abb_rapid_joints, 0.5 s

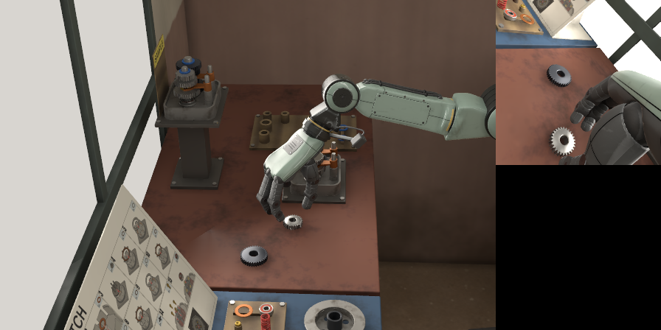R joints -24 3 102 16 -72 -27, 507 270 42, 0 0 -100, 64 77 0, 48, tips 19 22 149, 30 89 150, 8 90 150, -13 48 79. Torso joints 757. Base. Camera -75 1550 1079, 39 -74 -55, -90 -44 -5
MoveAbsJ [-24.2,3.0,102.4,16.2,-72.0,-26.5], vmax, fine, tool0;
g_MoveTo 48.1;
Set_thumb [19.1,22.4,148.7];
Set_index [30.3,89.5,150.2];
Set_middle [8.0,89.6,149.8];
Set_ring [-13.4,48.3,79.5];
Set_torso [757.3];
Set_base [0.0,0.0,0.0];

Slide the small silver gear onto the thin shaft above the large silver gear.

MoveAbsJ [-25.2,2.5,99.0,16.0,-67.9,-26.7], vmax, fine, tool0;
g_MoveTo 47.5;
Set_thumb [19.0,22.4,148.7];
Set_index [30.8,88.8,150.2];
Set_ring [-13.4,48.3,79.6];
Set_base [0.2,0.0,0.0];
